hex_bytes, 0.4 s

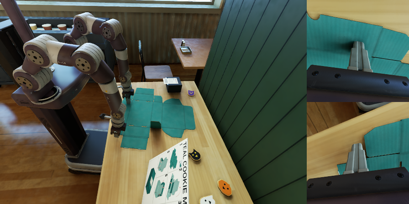R -191 741 482, -18 98 1, 9 0 100, 0. L -159 750 777, 1 100 -1, 9 0 100, 0. Base. Camera 1545, 2 69 72, 100 -3 0

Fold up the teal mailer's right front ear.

7F3862865800800800FFB8077FB82F800800800FF5800800800
